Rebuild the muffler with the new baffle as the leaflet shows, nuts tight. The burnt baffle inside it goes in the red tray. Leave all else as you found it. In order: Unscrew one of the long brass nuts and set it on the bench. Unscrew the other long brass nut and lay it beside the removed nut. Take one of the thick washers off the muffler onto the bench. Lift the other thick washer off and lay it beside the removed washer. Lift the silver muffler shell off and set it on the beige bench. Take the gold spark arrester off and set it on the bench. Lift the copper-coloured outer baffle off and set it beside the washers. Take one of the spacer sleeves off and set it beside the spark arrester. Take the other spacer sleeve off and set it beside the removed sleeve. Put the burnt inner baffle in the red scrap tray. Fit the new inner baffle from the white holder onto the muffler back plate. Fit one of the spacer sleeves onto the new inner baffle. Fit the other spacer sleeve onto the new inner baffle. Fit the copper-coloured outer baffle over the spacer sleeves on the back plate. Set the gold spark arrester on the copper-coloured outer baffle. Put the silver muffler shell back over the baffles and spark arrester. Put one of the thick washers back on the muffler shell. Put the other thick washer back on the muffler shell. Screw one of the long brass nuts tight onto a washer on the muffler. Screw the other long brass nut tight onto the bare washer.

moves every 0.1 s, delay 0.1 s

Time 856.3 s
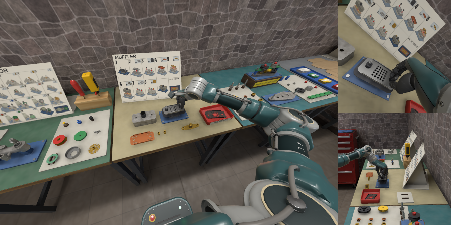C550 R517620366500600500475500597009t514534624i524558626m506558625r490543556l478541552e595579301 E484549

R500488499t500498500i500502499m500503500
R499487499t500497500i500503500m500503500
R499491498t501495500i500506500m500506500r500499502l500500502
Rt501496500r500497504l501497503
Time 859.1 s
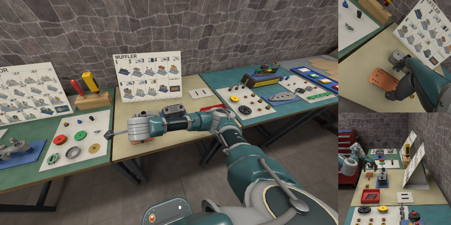C550 R465629325500600500474500597070t515504625i524589626m507590625r490541566l479539559e551596317 E484549

hold
hold
hold
hold
R499506498499501500500t500504500i500497500m500496500
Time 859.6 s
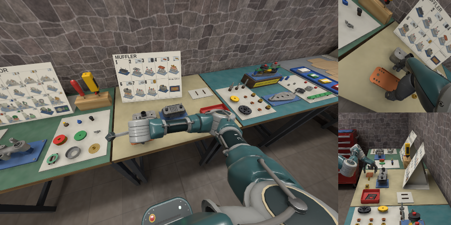C550 R465631325500600500474500597070t515504625i524589626m507590625r490541566l479539559e551596317 E484549

R499511497
R499511497t501500500i500501500m500499500
R499508498t500504500i500499500m500498500r500500499
R500505499t500501500m500499500r500500501
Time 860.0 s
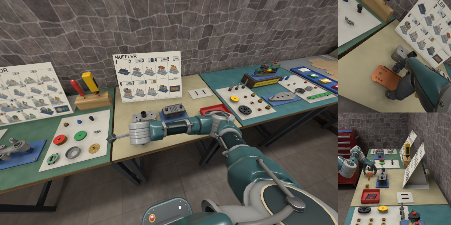C550 R465635324500600500475500597065t515507625i524588626m506587625r490541566l479539559e551598316 E484549

R500502499t500502500i500499500m500498500r500499500
Rt500507500i500497500m500496500r500500498l500500498
Rt500501500i500501500m500499500r500499500l501500500
Rt500505500i500497500m500497500r500500499
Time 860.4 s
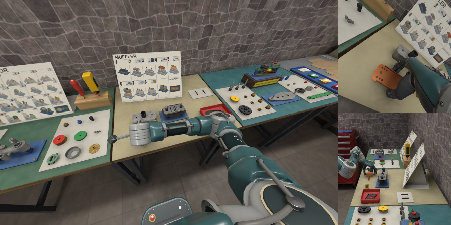C550 R465636324500600500475500597058t515511625i524585626m506584625r490540565l478539558e552598316 E484549

Rt501511499i499493500m500493499r500501498l500500498
Rt501519497i499489499m500489498r500500497l500500497
Rt501519497i499490499m500490498r500500497
R499499499t501521496i500488498m499487497r500500497l501501498
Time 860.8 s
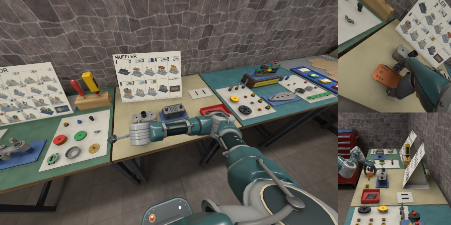C550 R465636324500600500475500597051t515515624i523582626m507582625r490540563l479539556e552598316 E484549

R499493499r500500497l501501498
R500486500l501501498
R504478503t501522496i499490499m500488498r500501497l500500498
R511472509e511482507
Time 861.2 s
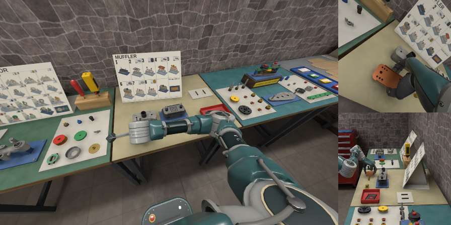C550 R466630325500600500475500597051t515515624i524580625m506580625r490540559l479540554e552596317 E484549

R520472519r500501498l500500498
R528475527
R533477530r499501498l500501499
R534478531
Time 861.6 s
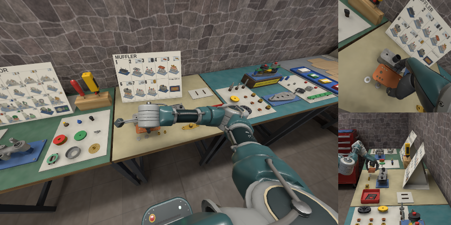C550 R477619335500600499475501597051t515515624i524580625m506580625r490541557l479540552e564588317 E484549

R533479531
R533479531r500502499l500501499
R533478532e531480491
R533478532
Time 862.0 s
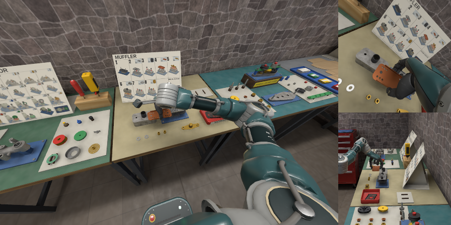C550 R490612348500600499475501597051t515515624i524580625m506580625r490543556l478542551e575583315 E484549

R533479532
R532483530
R525496523
R517510515
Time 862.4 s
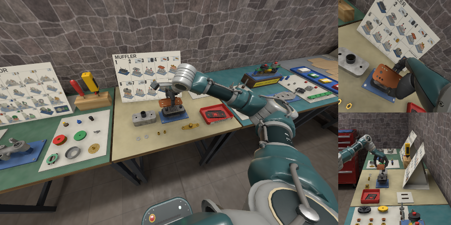C550 R504604361500600499475501597051t515515624i524580625m506580625r490543556l478542551e585576311 E484549

R508516506
R502514501
R499507498
R499502498500499500500
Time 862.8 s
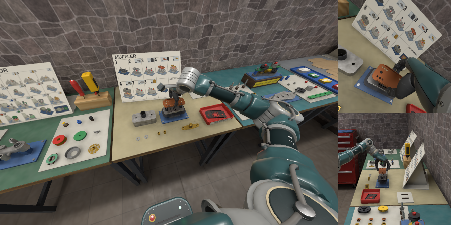C550 R507610364500600499475501597051t515515624i524580625m506580625r490543556l478542551e588577308 E484549

hold
hold
hold
R499501498501500498500
R498503497501499497500
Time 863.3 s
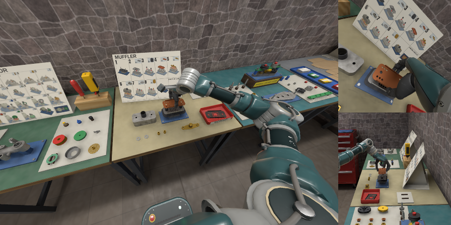C550 R507610364500600499474501597051t515515624i524580625m506580625r490543556l478542551e588577308 E484549

R498505497
R499506498501499499500
R499509499
R499510499
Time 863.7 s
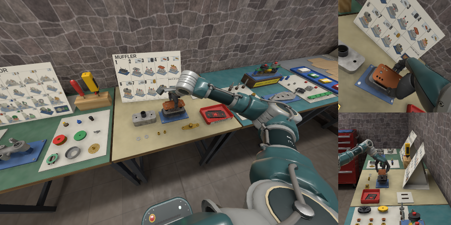C550 R507613364503600500473500596051t515515624i524580625m506580625r490543556l478542551e588578308 E484549

R499510499
R499509498
R499505498
hold
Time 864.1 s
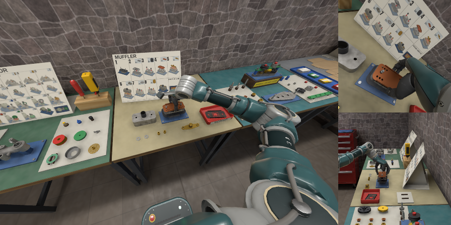C550 R507617364503600501473500596051t515515624i524580625m506580625r490543556l478542551e588580307 E484549

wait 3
Rt500511499i500495500m500494499
R500498499t500499500i500499500m500499500
R500495499i500501500m500501500
R499491499t500499500i500502500m500502500
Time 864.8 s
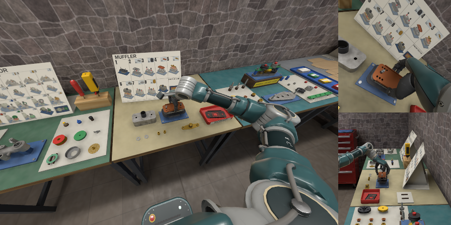C550 R507617364503600500473500596052t515514625i524581625m507581625r490543556l478542551e588580307 E484549

R499487499t500499500i500503500m500503500e501492502
R499487498t500498500i500503500m500503500
R500492498t500494500i500505500m500505500r500499502l500499501
Rr500498506l501498505
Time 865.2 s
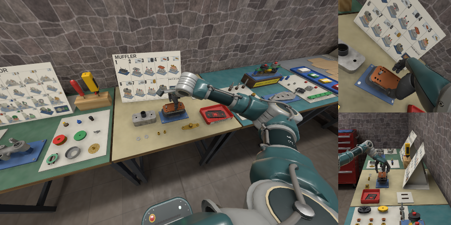C550 R507613364503600501473500596057t515512625i524584625m507584625r490543556l478542551e588577308 E484549

Ri500502500r500498504l500498504
Rr500498506l501499506
R499498499t500503500i500497500m500497500r500499506l501499505
R499491499t500509500i500492500m500491500
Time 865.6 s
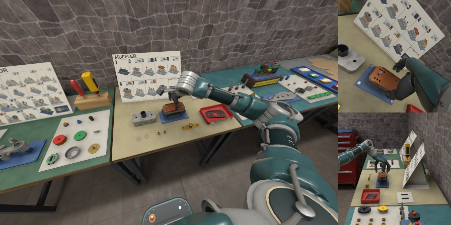C550 R507612364503600501473500596065t515507625i524587625m507587625r490541562l478539557e588577308 E484549

R500484498t500511500i500488500m500488500
R505479494t500511500i500488500m500488500
R512478488t500500499i500499500m500499500
R522492479500501501500t500505499i500498499m500498499r500500499l500500499
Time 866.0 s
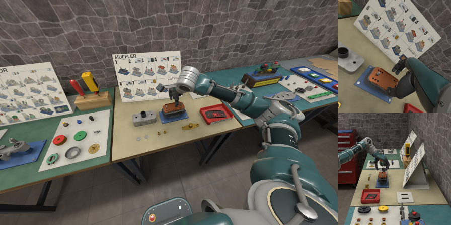C550 R508607363503600501473500596044t515517625i524576625m507576625r490540566l479539559e589575308 E484549

R530509472t500502500i500497500m500497500r500499500l500501500
R535519469499501501500r500500501l500500501
R534521469t500499500i500501500m500500501r500500501l500500501
R530524471499500501500t500506499i500498499m500498499r500500499l500500499
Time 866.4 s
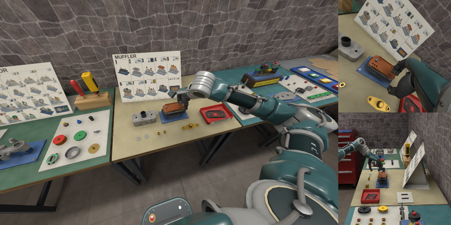C550 R522609351501600500474500597037t515520624i524572625m507572625r490540566l479539560e605571292 E484549

R526527474t500502500i500499500m500499500r500500499l500500499
R517530483t500502500m500498499
R507530492t500505499i500497500m500496499r500501498l500500499
R500524498t500499500i500499500m500500501r500500501l500500501
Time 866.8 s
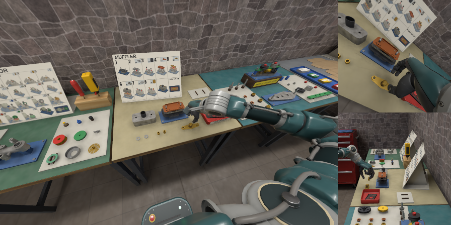C549 R531621342500600500474500597034t515523624i524572625m507571625r490540565l478539559e612568282 E484549

R499516499t500499500
R499507498m500502501
hold
Ri500501500
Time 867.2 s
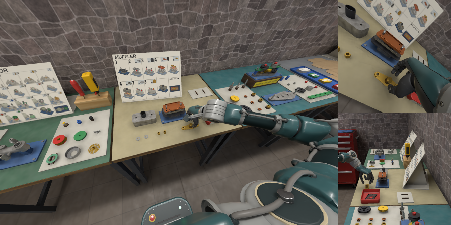C550 R532627342501600500474500597033t515523624i524570625m507571626r490540566l478539560e612569282 E484549

hold
hold
R499506499500502501500i500499500m500499499
R499513498500504501500t500504500m500497499r500500499l501500499
R499513498t500501500m500497500r500500499l501500500
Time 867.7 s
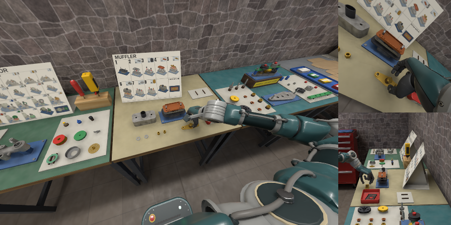C550 R531628342500600500475500597033t515523624i524571625m507571625r490540566l478539560e612570282 E484549

R499510499m500499500
R499505499t500504500i500497500m500498500r500500499l500500499
Rt500499500i500501500m499500500r500500501l499500500
Rt500504500i500499500m500498500r500501500l500500499
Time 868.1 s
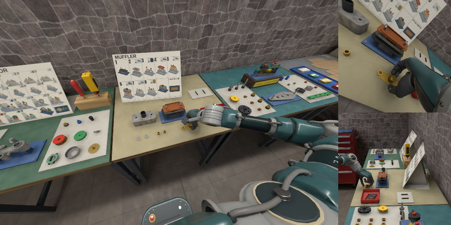C550 R531633342500600500477500597029t515524624i524570625m507568625r490540565l479539560e611571283 E484549

Rt500500501i500499500m500500501r500500501l500500501
Rt500503500m500499500r500500499l501500500
Rt500502500i500497500m500496500r500500501
Rt500505500i500496500m500495500
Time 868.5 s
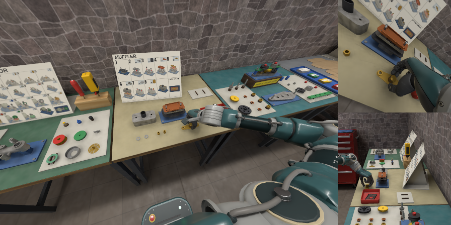C550 R531633342500600500477500597025t515527624i524568625m506567625r490540566l479539559e611571283 E484549

Ri500496500m500495500
Rt500504500i500496500m500495500
Rt500504500i500496500m500495500
Rt499500500i500496500m500500499
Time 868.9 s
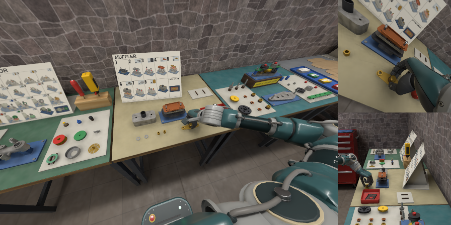C550 R531633342500600500477500597016t515531625i524563625m506562626r490540567l479539559e611571283 E484549

Rt500501499i500499500m500499499
Rt500506498i499499499m500496498r500500499
Rt501511497i499497499m500494499r500500497l500500498
R499499499
R499493499r500500497l501500497
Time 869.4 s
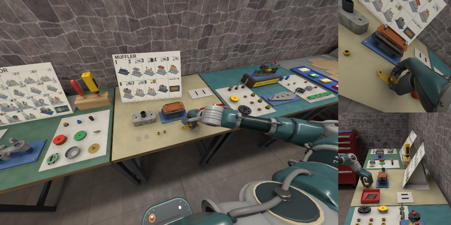C550 R531633342500600500477500597015t515532624i523562625m506560625r490540566l479539559e611571283 E484549

R499486499i500496499r500500497
R497476502501500500500m500495498l501501498
R492468506r500500497l500500498e498493506
R483465514500499500500r500500497l500500498e491499517
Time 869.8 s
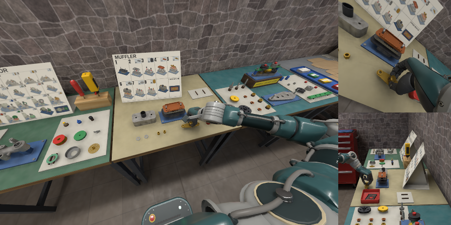C550 R531626343500600500477500597014t516532624i524562625m507560626r490540562l479540556e611569284 E484549

R475465521t500510497i499495498m499494497l500500498
R471467525r500501497l500501498
R469467526l500501498
R469467526t500511497
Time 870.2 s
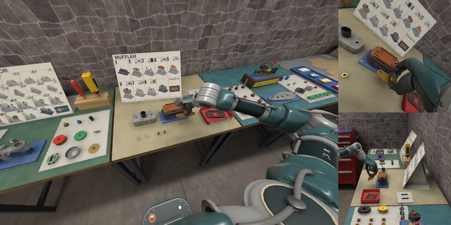C550 R522613351499600500476500597013t516532624i524562625m506560625r491540559l479540553e604572294 E484549

R470470525501499500500r499501498l500501499
R475486520l500501499
R482503514r499501499
R491512507t500512497i499495499r500502499
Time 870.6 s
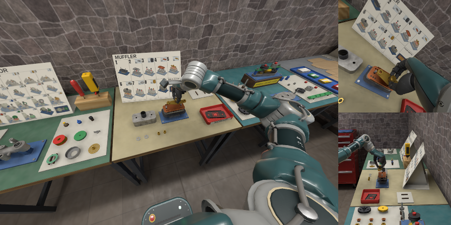C550 R510602361499600500476500597013t516532624i524562625m506560625r490542556l478541551e591574307 E484549

R497513501
R500508499t500512496
hold
hold
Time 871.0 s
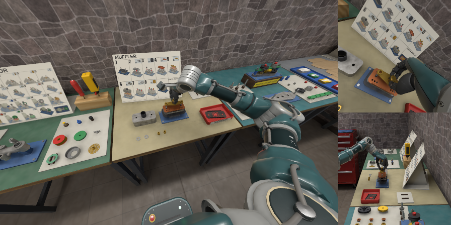C550 R508607364499600500476500597013t516533624i524562625m506560625r490543556l478541551e588576308 E484549

hold
hold
R499501498501497500500
R498503497501495500500
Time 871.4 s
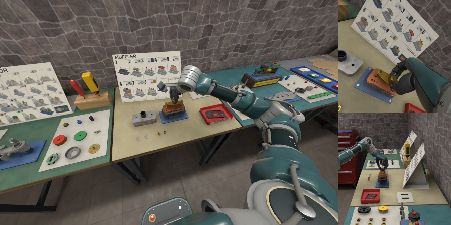C550 R508607364499600500475499597013t516533624i524562625m506560625r490543556l478541551e589577307 E484549

R499505497501495500500
R499506498501497500500
R499507499501498500500
R498509499
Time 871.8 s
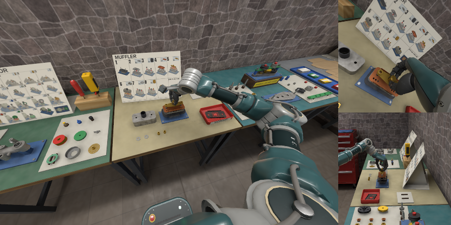C550 R507609363499600502470498595013t516533624i524562625m506560625r490543556l478541551e590577306 E484549

R499511499
R499511498
R500506498e501499499
Re502498499
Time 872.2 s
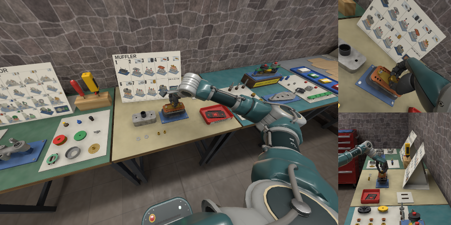C550 R507614363499600502469498595013t516533624i524562625m506560625r490543556l478541551e590579306 E484549

hold
R499500499
Rt500508497i499495498m500495498
Rt500503499i500498499m500498499
R499498499t500499500i500501500m500501500
R499493499t500499500i500502500m500502500
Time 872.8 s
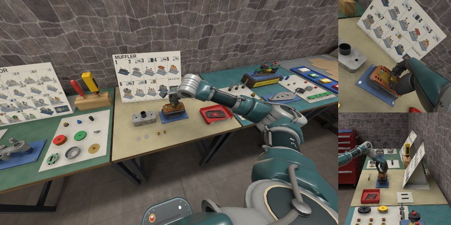C550 R507614363499600502469498595014t515532624i524562625m506560625r490543556l478541551e590578306 E484549

R499486499t500499500i500502500m500502500
R499477498t500498500i500503500m500503500
R495473497t500495500i500506500m500507500r500499501l500499501
R480479494500501499500t500489500i500511500m500512500r500499502l501498503
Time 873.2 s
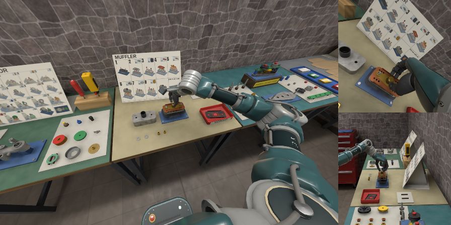C550 R507607363499600502469498595019t515530624i524565625m506563625r490543556l478541551e589576307 E484549

R465490491499502499500t500484500i500514500m500515500r500498506l500498505
R456501489t500482500i500517500m500517500r500499504l500499503e466504521
R454507488500501500500t500481500i500517500m500518500r500499507l500500502e464505519
R454510488500501500500t500482500i500517500m500517500r500499505l501500502
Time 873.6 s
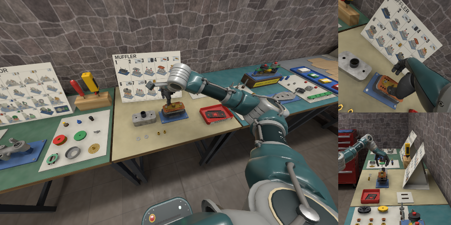C550 R492605360500600501471499596055t515512624i524583625m506582625r490541561l478539555e575577316 E484549

R455511488500502500500
R456511488
R458511488500501499500r500500501l500500502
R465514490
